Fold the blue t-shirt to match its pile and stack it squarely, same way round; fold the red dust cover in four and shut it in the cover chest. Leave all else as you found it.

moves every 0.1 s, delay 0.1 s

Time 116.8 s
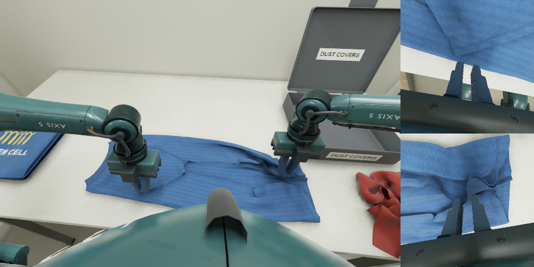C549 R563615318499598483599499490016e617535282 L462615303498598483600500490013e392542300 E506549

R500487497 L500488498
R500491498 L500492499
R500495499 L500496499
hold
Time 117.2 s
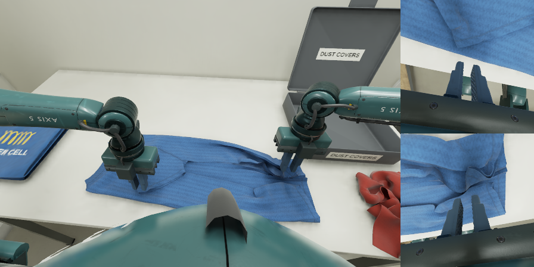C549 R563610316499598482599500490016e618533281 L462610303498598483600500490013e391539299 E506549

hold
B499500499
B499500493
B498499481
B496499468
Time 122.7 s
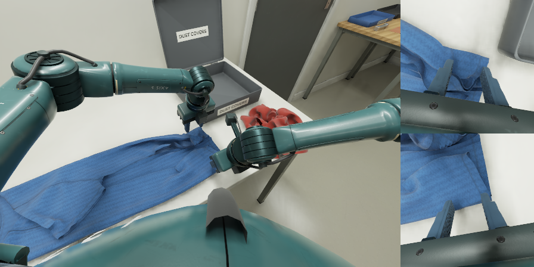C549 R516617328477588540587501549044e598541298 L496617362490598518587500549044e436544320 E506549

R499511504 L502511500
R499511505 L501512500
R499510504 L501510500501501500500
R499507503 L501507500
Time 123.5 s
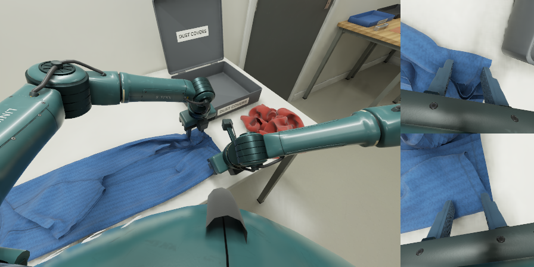C549 R516624331478588541587499549044e596546299 L497624362490598519588500548044e438547320 E506549

hold
L500501500
R500501500 L500503500
R500502501 L500504501
R499503501 L499504501
R499503501 L499504501
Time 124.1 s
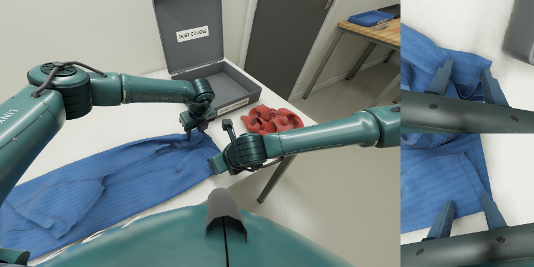C549 R516624331478588541587499549044e596546299 L497625363490598519587500548044e438548320 E506549

R499503501 L499504501
R500503502 L500504501
R500503502
R499502501 L500503500500500500497
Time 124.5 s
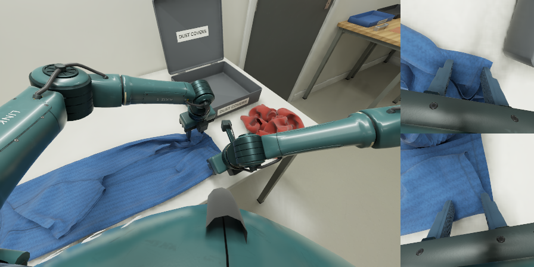C548 R515626332478588541587499549044e595547299 L496626363490598519587500549044e439549320 E506549

R499502501 L499503500500500500490
R499503501
R499503501 L500504500500500500509
R500503502
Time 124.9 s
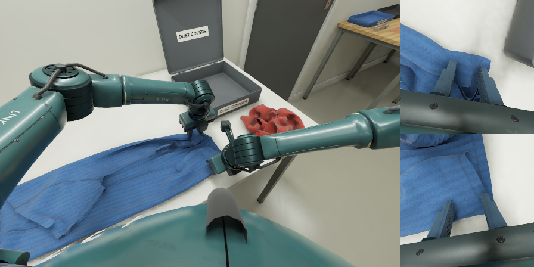C548 R515627332478588541587499549044e595547299 L496626363490598519587500549035e439549320 E506549

hold
R500503501
hold
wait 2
R500502500500500500490 L499504500499500500490
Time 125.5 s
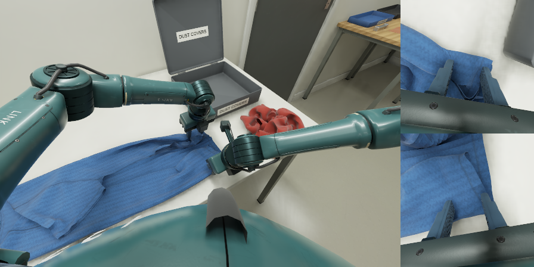C548 R515627332477588542587499549043e595548300 L496627363490598519587500549043e439549320 E506549

R500503501500500500490 L499504500499500500490
R500503501499501500490 L500504500500500500490
R500503500499500500490 L500504500500500500490
R500504501500500500490 L500504500500500500490
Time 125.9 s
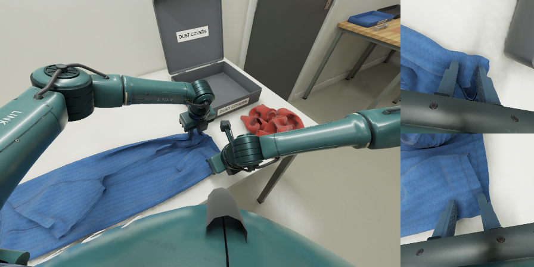C548 R515627332478588542587499548029e594548300 L496627363490598518587500549025e439549320 E506549

R501504500500500500490 L500504500500500500490
R501504500499500500490 L500504500500500500490
R501504500499500500492 L501504500500500500492
R500504500499500499493 L501504500500500499495
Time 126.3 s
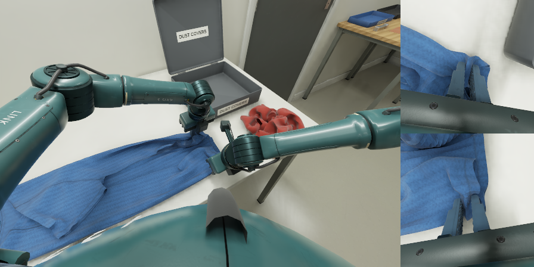C548 R515627333477588542587500549011e595548300 L496627363489598519587500549007e439549320 E506549

hold
hold
hold
hold
L500505500499501500490
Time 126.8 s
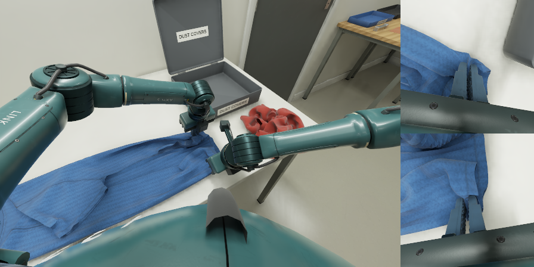C548 R515627333478588542587499549007e594548300 L496627363490598519587499549004e439549320 E506549

hold
L500504500500500500500
R500505500
hold
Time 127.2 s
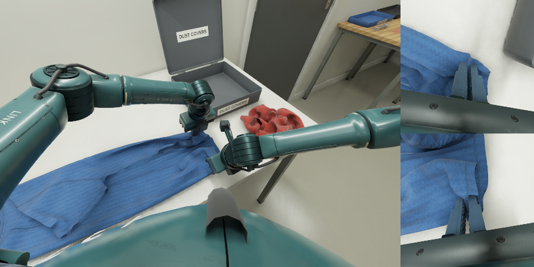C548 R515627333478588542587499549007e594548300 L496627363490598519587500549003e439549320 E506549

R501504500
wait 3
R500505500
L500505500
hold
R501504500
L500504500
R500505500
hold
hold
L500505500
R501504500
hold
hold
R500505500
L500504500
hold
R501504500
L500505500
hold
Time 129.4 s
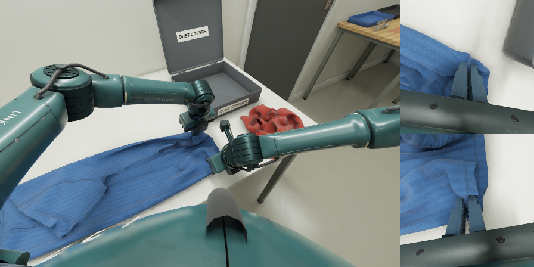C548 R515627333478588542587499549007e594548300 L496627363490598519587500549003e439549320 E506549

R500505500
L500504500
hold
R501504500
L500505500
hold
R500505500
L500504500
hold
L500505500
R501504500
hold
hold
R500505500 L500504500
hold
hold
R501504500
L500505500
hold
R500505500
hold
L500504500
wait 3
R500503500 L499503500
R500502499 L499502500
R500500499 L499500501499500500500
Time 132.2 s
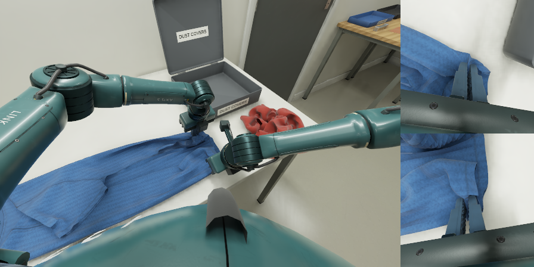C548 R515627333478588541587499549007e594548300 L496626363490598519587500549003e439549320 E506549

R499497498498500500500 L498497502
R499493498 L497493503499500499500
R498490498498500499495 L495490503498500499500
R498489497498500499500 L494489504
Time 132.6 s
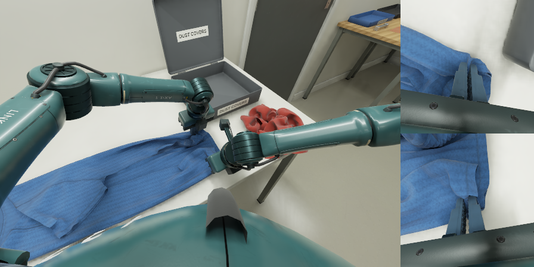C549 R514625332478589540587500549006e594546300 L495625364491598517587500549003e438548320 E506549

R498488497497500499500 L494489505499500500500
R498487498497501499500 L494488506498500499500
R498487497497500498500 L492487508498500499500
R498488496497500498500 L490487510498500499500
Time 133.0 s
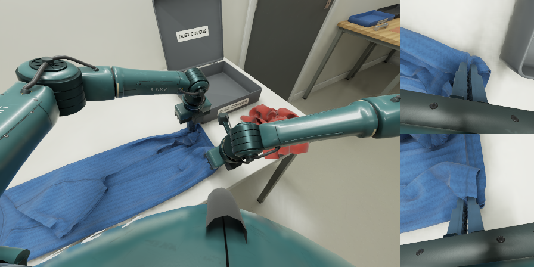C549 R513620330479591536588501548004e593542301 L493620366492599515588500548003e435546320 E506549

R498487497496500498500 L489487512498500499500
R498487497496500498500 L488487513498500499500
R498487497496500498500 L487487514498500499500
R497486496497500498500 L487486514
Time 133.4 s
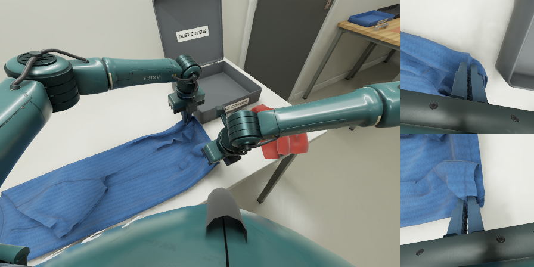C549 R512614329482593531587500549004e592537301 L488614370493599512588500548003e433543320 E506549

R496485496496500498500 L488485512499499499500
R496485496496500498500 L489484509498499499500
R495484496496500498500 L488483508
R494483494496500497500 L487482506500500500500
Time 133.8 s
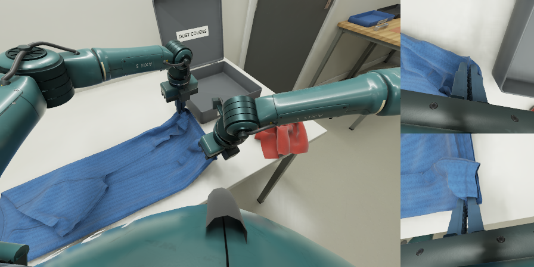C549 R511607328484595527587501549004e590533302 L483607375495600508587500549003e432541320 E506549

R492482493496500497500 L486482504500500500500
R491482493496500498500 L486481502499500500500
R492482494495500498500 L486481502
R492482493496500497500 L487481500500500500500
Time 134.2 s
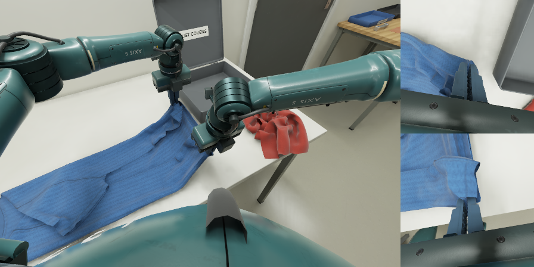C549 R507599325487597522587500549004e586528303 L478599376496600506588500548003e428537319 E506549

R490482492496500498500 L488481498500499500500
R490482492497500498500 L487481497
R491482493 L488482496
R491483493498500499500 L488482496
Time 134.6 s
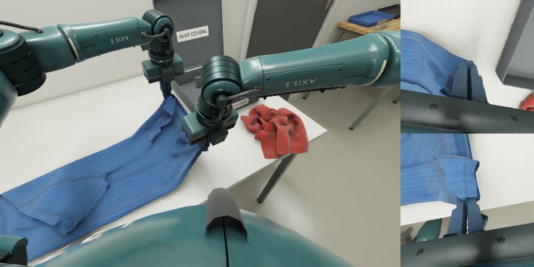C549 R503591323490598518587500549004e582524304 L473591375497600505587500549003e423533318 E506549

R491484493497500499500 L488483496
R492487494 L490486497
R493490495 L492489497
R495493495498500499500 L494492498
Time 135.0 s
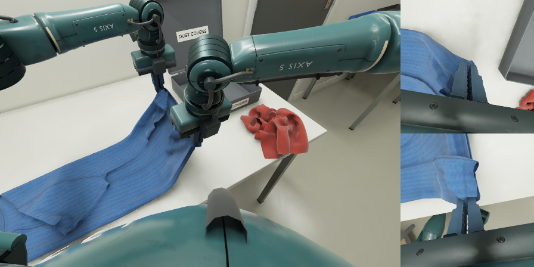C549 R498584321490598516587501549004e578520305 L468584373497600505587500549003e418530316 E506549

R497495496 L495494500
R499497498
L498500501
hold
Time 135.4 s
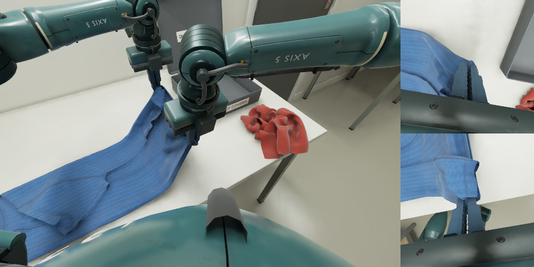C549 R497581320491598515587501549004e576519305 L467581372497600505587500549003e416529315 E506549

hold
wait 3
B498503500
B495507500
B492511500
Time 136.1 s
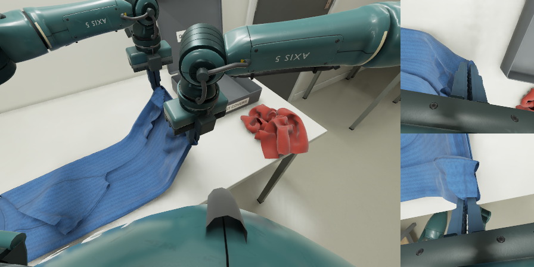C549 R496581320491598515587501549004e576519305 L466581372497600505587500549003e416529315 E506549

B490514500
B487518500
B485522500
B482525500
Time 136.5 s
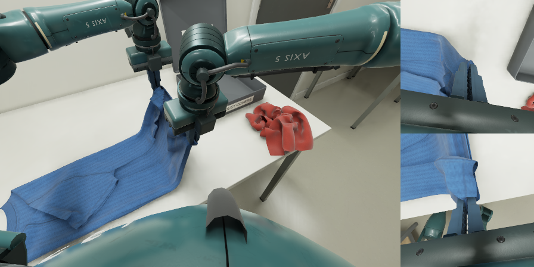C549 R496581320491598515587501549004e576519305 L466581372497600505587500549003e416529315 E506549

B480528500
L499500501 B478531500
B477533501
B476535501
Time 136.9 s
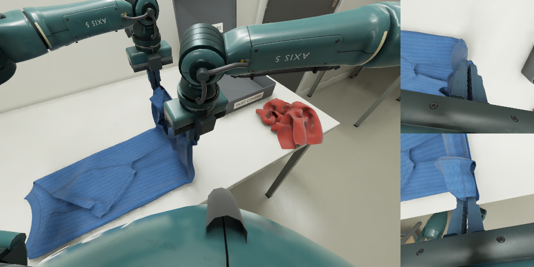C549 R497581320491598515587501549004e576519305 L466581372497600505587500549003e416529315 E506549

B475536500
B474537500
B473537500
B473537501
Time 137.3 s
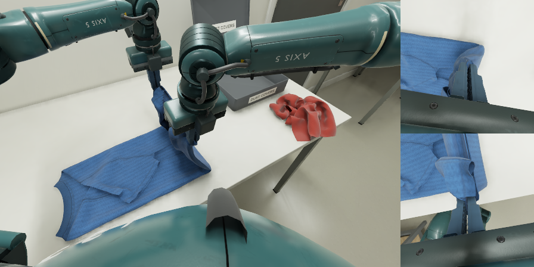C549 R497581320491598515587501549004e574519303 L467581372497600505587500549003e414529314 E506549

B473537501
B474537500
B475536500
B477534500
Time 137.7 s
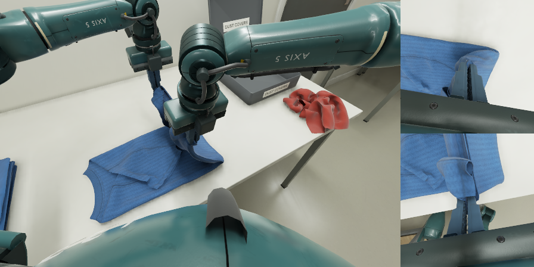C549 R497581320491598515587501549004e576519305 L467581372497600505587500549003e416529315 E506549

B478531500
B479529500
B481526501
B484523501
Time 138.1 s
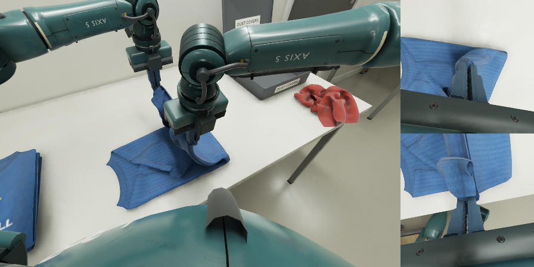C549 R497581320491598515587501549004e576519305 L467581372497600505587500549003e416529315 E506549

B486520500
B489516500
B491512500
B494509500
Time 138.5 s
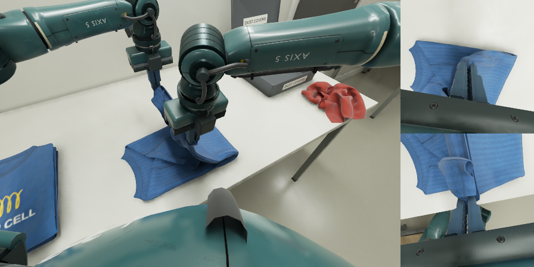C548 R497581320491598515587501549004e576519305 L467581372497600505587500549003e416529315 E506549

B497505500
hold
hold
hold
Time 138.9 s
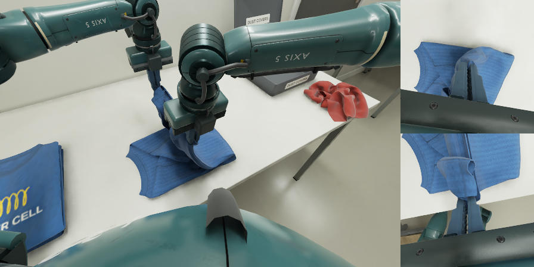C549 R497581320491598515587501549004e576519305 L467581372497600505587500549003e416529315 E506549

hold
hold
R500500500500500500500 L500500500500500500500
hold
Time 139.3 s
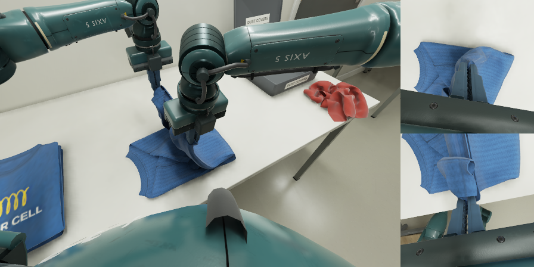C549 R497581320491598515587501549004e576519305 L467581372497600505587500549003e416529315 E506549

hold
hold
hold
R499503499 L498503500501500500500
R497505498499500498500 L497505499502500499500
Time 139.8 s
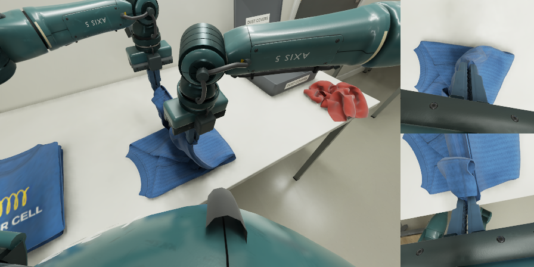C549 R496581320490598516587501549004e576519305 L467581371497600505588500548003e416529315 E506549

R495509497 L495509497502500498500
R493511497500500497500 L494511496502499497500
R491514496501500496500 L493514495503499496500
R489516495501500496500 L492516493503500496500
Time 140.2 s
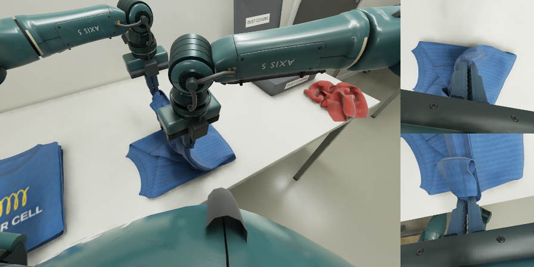C549 R493585319494599516587498549004e572520306 L465585370501600507587495549003e412531313 E506549

R489517495500500496500 L491517492503500495500
R489517496500501496500 L491517493503500495500
R489517495501501496500 L490517493503500495500
R489517495501500496500 L491516494503500494500
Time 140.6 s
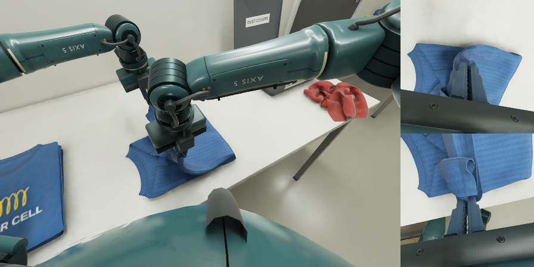C549 R489592317500599517587492548004e563522307 L461592367509599511587487548003e403535309 E506549

R490517495500500496500 L491516494503500494500
R490516495500500496500 L490516494503500495500
R490516494500500496500 L490516494503500495500
R490515494500500496500 L490516495503500494500
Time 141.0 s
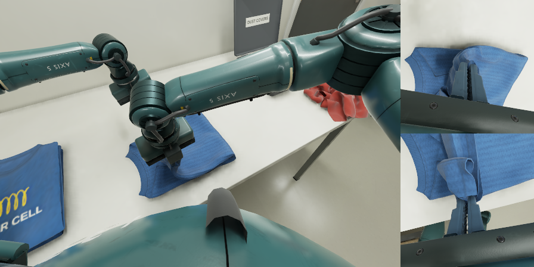C549 R484599315506598517587486548004e554525308 L457599364517597516585478547003e395539303 E506549

R491515494500500496500 L490515495503500494500
R491515495500501496500 L490515495503500495500
R491515495501501496500 L491515495503500495500
R491515495501500496500 L492516495503500495500
